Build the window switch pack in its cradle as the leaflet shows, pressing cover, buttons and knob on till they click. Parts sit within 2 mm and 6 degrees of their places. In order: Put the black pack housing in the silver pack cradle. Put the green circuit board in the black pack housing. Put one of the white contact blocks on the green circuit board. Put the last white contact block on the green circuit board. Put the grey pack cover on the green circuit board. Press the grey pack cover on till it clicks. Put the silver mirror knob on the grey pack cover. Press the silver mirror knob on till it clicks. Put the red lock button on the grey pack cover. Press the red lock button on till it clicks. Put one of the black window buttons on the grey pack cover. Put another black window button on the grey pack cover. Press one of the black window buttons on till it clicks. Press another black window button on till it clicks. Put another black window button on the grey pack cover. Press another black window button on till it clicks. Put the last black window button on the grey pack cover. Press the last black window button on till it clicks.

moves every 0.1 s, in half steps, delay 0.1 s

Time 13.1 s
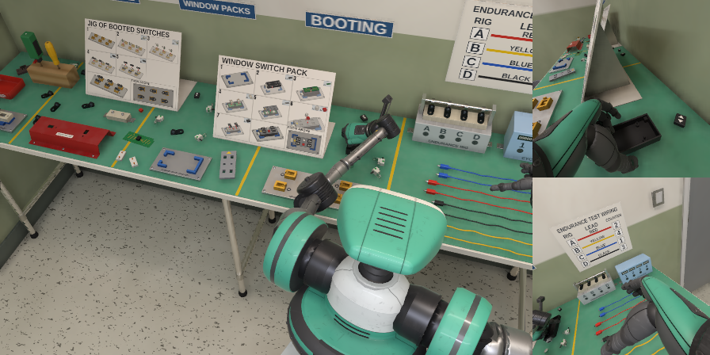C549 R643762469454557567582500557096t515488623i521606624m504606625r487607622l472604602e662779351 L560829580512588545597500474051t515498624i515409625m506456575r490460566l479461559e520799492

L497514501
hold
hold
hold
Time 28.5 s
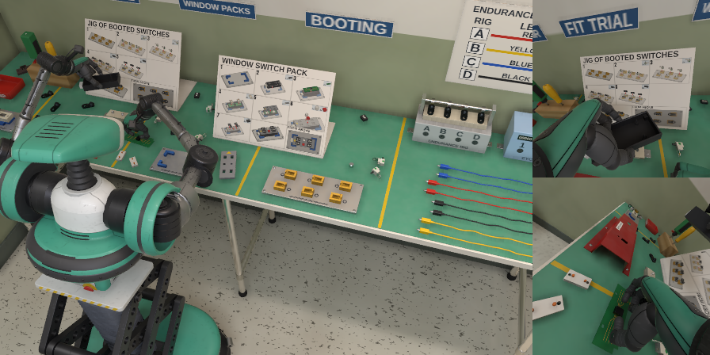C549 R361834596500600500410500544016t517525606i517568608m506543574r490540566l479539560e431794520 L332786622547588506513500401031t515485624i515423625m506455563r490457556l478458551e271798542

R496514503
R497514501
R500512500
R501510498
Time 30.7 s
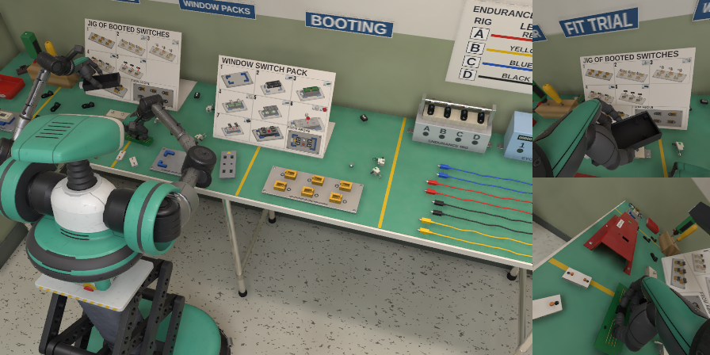C549 R361833596500600500410500544003t517532606i518558608m506543574r490540565l479539559e430794520 L332786622547588506513500401031t515485624i515423625m506455563r490457556l478458551e271798542

R528418485t501507496m500500497r500500497l501500497e534466500
R544416476t500508496i501491495m500500497r500500497l501501497e548466494
R559420466498498499500m500500497r500500497 L505500496
R572432459498496499500m500500497r500500497l500500498 L522510480500502500500
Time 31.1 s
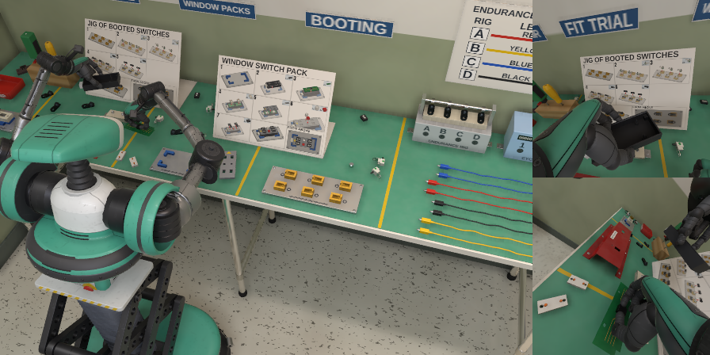C549 R369817592500600501410500543002t518533606i518558608m506544569r490540562l479540555e440788518 L332786621547588506513500401031t515485624i515423625m506455563r490457556l478458551e271798542

R581442454497496501500i502490495m500500497r500500497l500500498 L546518461500506500500
R589454452497496501500 L565526446500508500500
R592464449497496501500m500500497r500501497l500501498 L573528439500510500500
R595474449497496501500e571498452 L575532436500512500500
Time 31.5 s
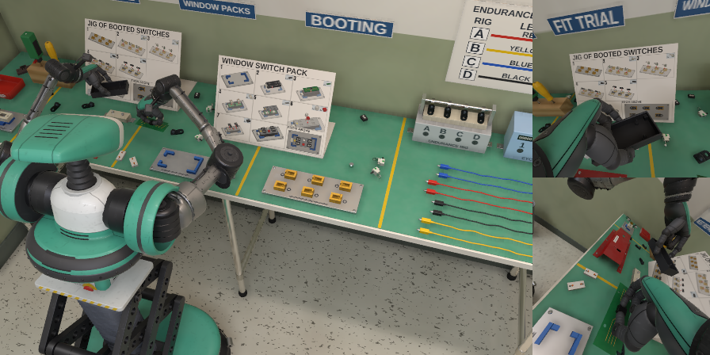C549 R387806582500600501409499541002t518533606i518558608m506544566r490540559l479540553e455787511 L344791612547588504507501400031t515485624i515422625m506455563r490457556l478458551e273802540

R596478447498494499500m500500497l500501498e569498446 L575532436500514500500
R596484447e564500443 L578532435500514500500
R596488447497496501500m500501498r499501499l500501499e560504439 L578532435497516501500
R596492447497496501500e554502436 L578532435498516499500
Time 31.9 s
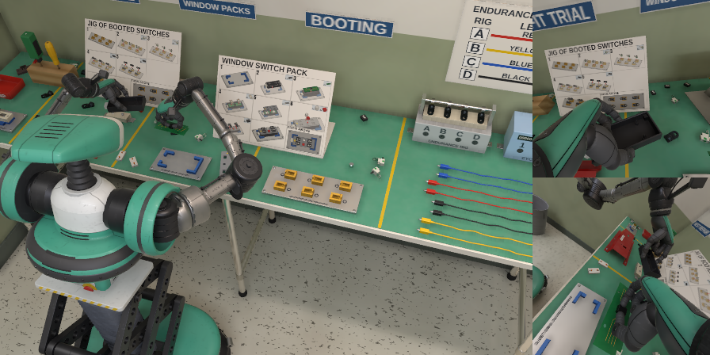C549 R406803571500600501408499538003t518533606i518558608m506544563r490541557l478541551e469787499 L360798598547588499497501400031t515485624i515423625m506455563r490457556l478458551e277807540

R599496446497496501500e551502434 L575532436500516500500
R597498445497496501500m500501500r500502499e545500431 L575532436500516500500
R599500446497496501500e542498429 L578532435500518500500
R598502448498496499500 L578530435500518500500
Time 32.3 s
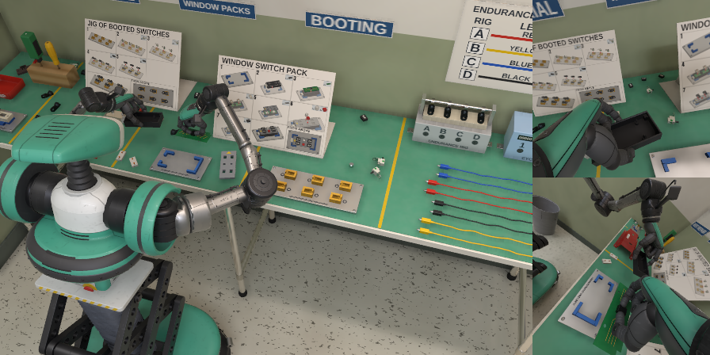C549 R426802560500600501407499536003t518533606i518558608m506545563r490543556l478541551e479787484 L376805585546588494486501401031t515485624i515423625m506455563r490457556l478458551e283812541

R596506447498496499500 L578532435500516500500
R590504450 L577532436498516499500
R581506454497498501500 L574532437498516499500
R567506463497498501500 L568528441500514500500
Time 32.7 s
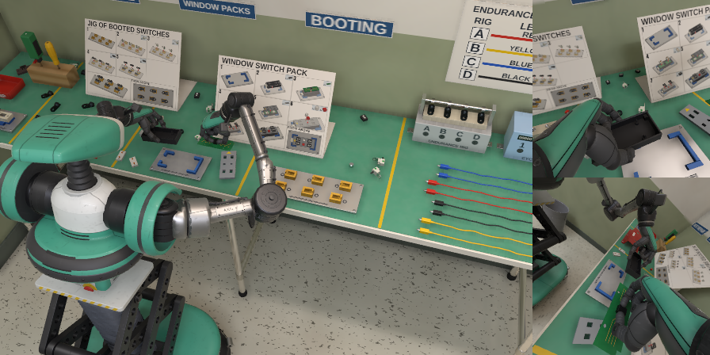C549 R445803550500600501406500534003t518533606i518558608m506545563r490543556l478541551e485786470 L392812571545588488474500403031t515485624i515422625m506455563r490457556l478458551e293817541

R552504471 L562524447500512500500
R529502484 L553520456500510500500e534508500
L541518465500508500500e525504500
L522510480
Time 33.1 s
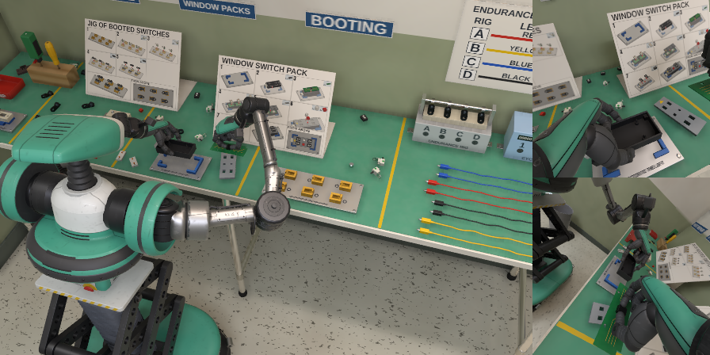C549 R452803546500600500406500534003t518533606i518558608m506545563r490543556l478541551e486785465 L403817562544589485467500406031t515485624i515422625m506455563r490457556l478458551e301819541

R500500500
R500498500
R500498500
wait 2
L496512500502498501500
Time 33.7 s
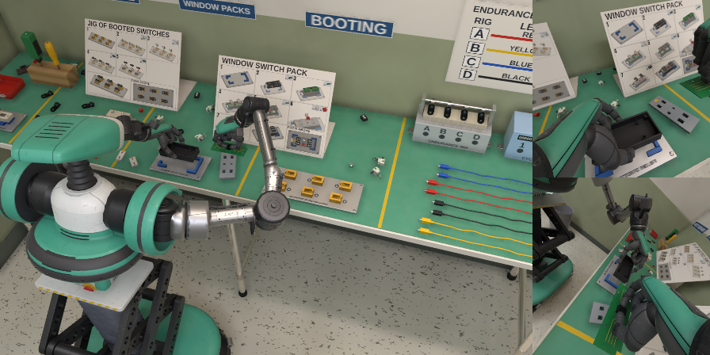C549 R452803546500600500406500534003t518533606i518558608m506545563r490543556l478541551e486785465 L404817561544588484467500406031t515485624i515423625m506455563r490457556l478458551e301819541

L490524502501496503500
L491528500501496503500
L494524499
L498522499
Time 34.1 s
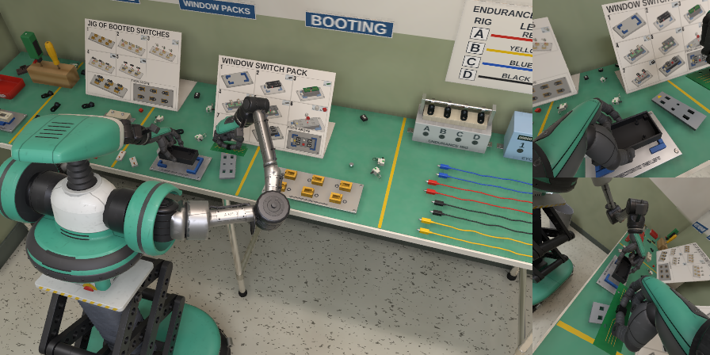C549 R452803546500600500406500534003t518533606i518558608m506545563r490543556l478541551e486785465 L403823561543589486469500405031t515485624i515422625m506455563r490457556l478458551e299821539

L500518500t501473494
L500514500
L500508500
L498504499
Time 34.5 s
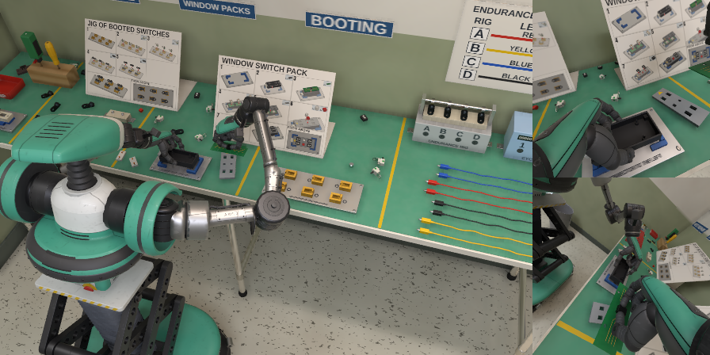C549 R452803546500600500406500534003t518533606i518558608m506545563r490543556l478541551e486785465 L403826561543589486469500405031t515485624i515422625m506455563r490457556l478458551e298822537

L498502499
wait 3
L500500500
L501500498
L501502498
L501504498
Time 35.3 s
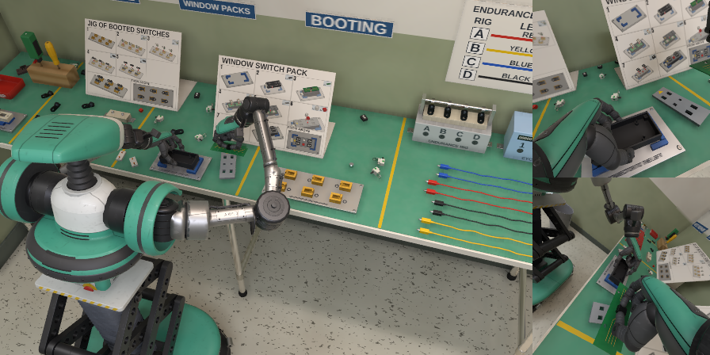C549 R452803546500600500406500534003t518533606i518558608m506545563r490543556l478541551e486785465 L403826561543589486469500405031t515485624i515422625m506455563r490457556l478458551e298822537

L500506500
L500506500
L498506499
L498508499
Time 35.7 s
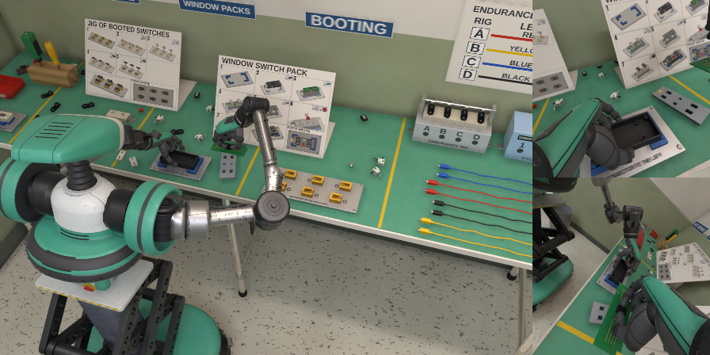C549 R452803546500600500406500534003t518533606i518558608m506545563r490543556l478541551e486785465 L403828561543589486469500405031t515485624i515422625m506455563r490457556l478458551e297823537

Rt500507497i502489494 L500508500
L500508500
L498510499
L500508500
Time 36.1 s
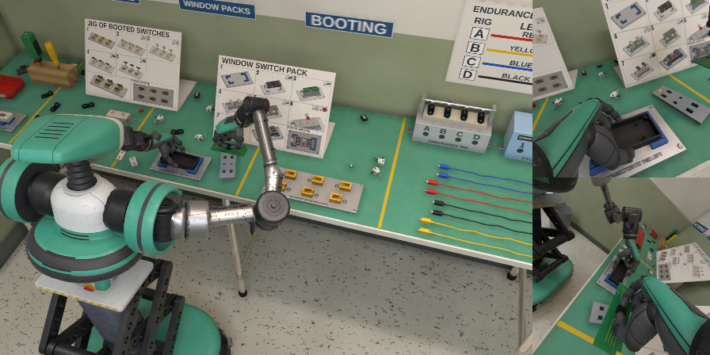C549 R452803546500600500406500534003t518533607i518558608m506545563r490543556l478541551e486785465 L403829561543589486469500405031t515485624i515422625m506455563r490457556l478458551e297823536

L500506500
L500508500
L500512500
L500500500500500500500
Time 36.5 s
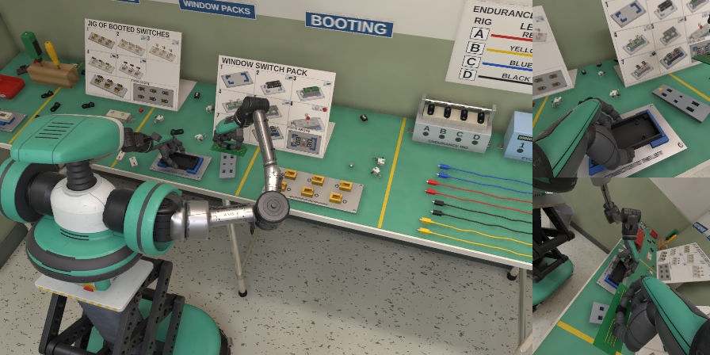C549 R452803546500600500406500534003t518533607i518558608m506545563r490543556l478541551e486785465 L403830561543589486469500405031t515485624i515422625m506455563r490457556l478458551e296824536

hold
hold
hold
hold
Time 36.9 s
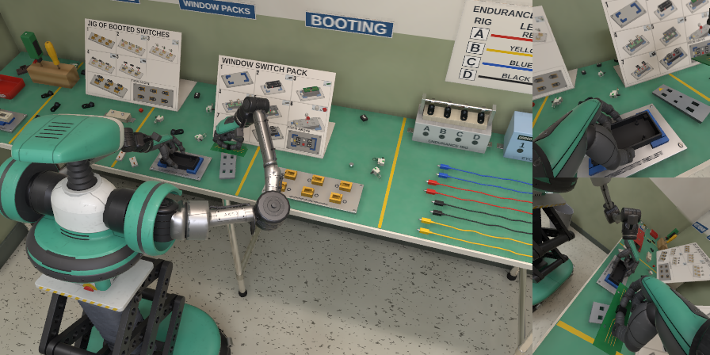C549 R452803546500600500406500534003t518533607i518558608m506545563r490543556l478541551e486785465 L403830561543589486469500405031t515485624i515422625m506455563r490457556l478458551e296824536

hold
Lt502477496i502523496
L500500500499500502500t501490499i501510499
Lt500501500i500499500
Lt500501500
Lt500501500i500498500
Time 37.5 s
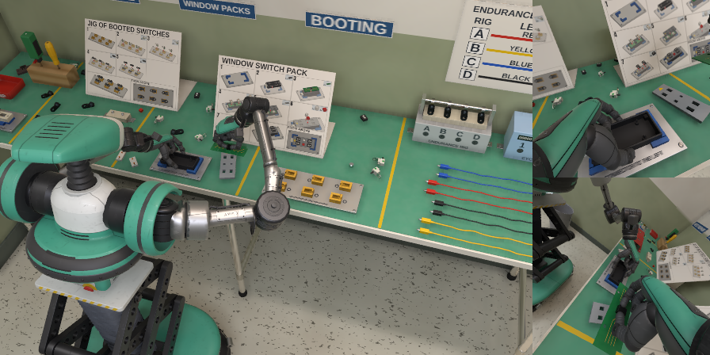C549 R452803546500600500406500534003t518533607i518558608m506545563r490543556l478541551e486785465 L403830561543589486469500405035t515488624i515420625m506455563r490457556l478458551e297823536

Lt500502500i500498500
Lt500504500i500496500m500500501r500500501
Lt500508500i500492500m500501505r500501502l500500503
Lt500506500i500494500m500502507r500502506l501502505
Lt500503500m500502508r500501504l501502506
Lm500500506r500502506
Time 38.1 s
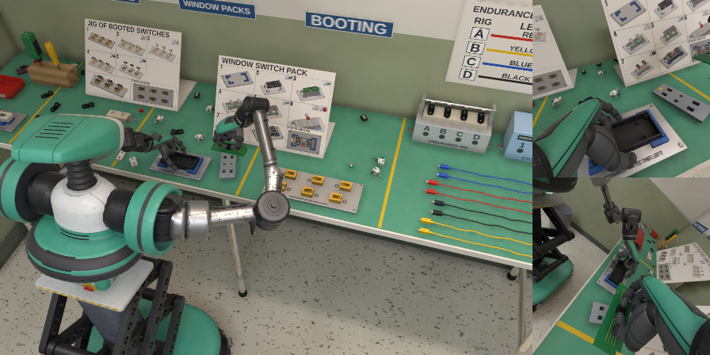C549 R452803546500600500406500534003t518533607i518558608m506545563r490543556l478541551e486785465 L403830561543589486469500405045t515494624i515413625m506457568r490459560l478459555e297824536

L500494500m500499504r500501505
L500488500l500500502
L496468500m500500502
R498500499 L490448502m500500501r500500501
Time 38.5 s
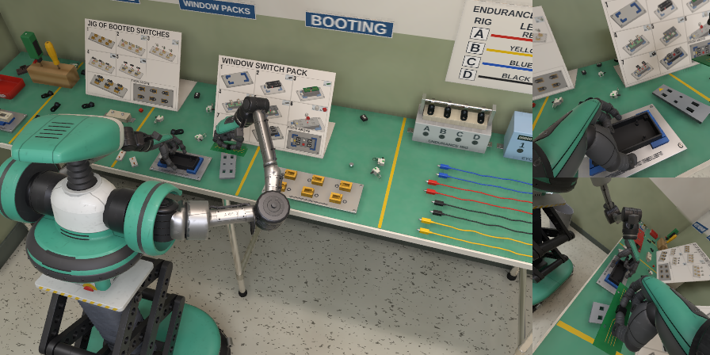C549 R452803546500600500406500534003t518533607i518558608m506545563r490543556l478541551e486785465 L403828561543589486469500405045t515494624i515413625m506456573r490460565l479460558e298823537

R477506506 L470432505498504495500l500501501
R450516514 L447426510494508486500
R425524522 L422438515491510479500
R412526526 L404454519489512474500
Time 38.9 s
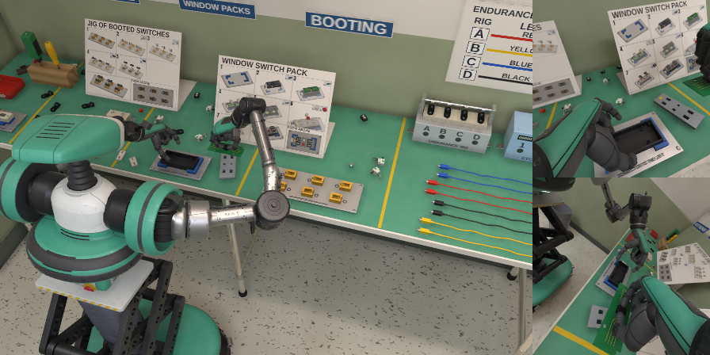C549 R446806548500600500406500534003t518533607i518558608m506545563r490543556l478541551e485787469 L395814562548586482465500406045t515494624i515413625m506457574r490460566l478461560e289820537

R405528526500498500500 L395470519487514473500
R405530526 L392482520487514473500
R406530527502498501500e477518549 L392492520487514473500
R407530526e474516549 L391498522486514475500
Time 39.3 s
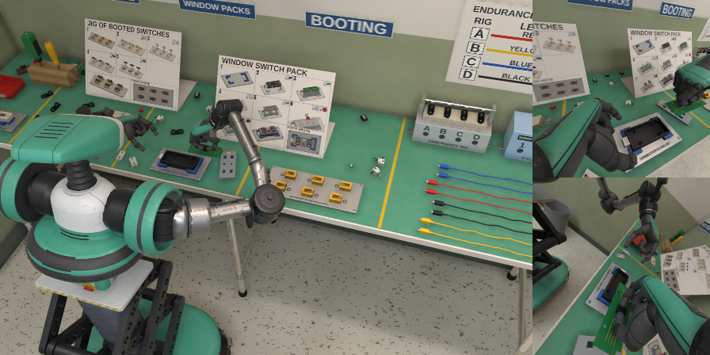C549 R426812554500600499405500533003t518533607i518558608m506545563r490543556l478541551e480792479 L374808565561574470457500410045t515494624i515413625m506457574r490460566l478461560e266818523

R413526524503498499500e472516549 L397500520487512477500
R423524522e469516545 L407504518490510481500
R435520520e474512536 L423508513491508486500
R447518515 L438508510492506489500
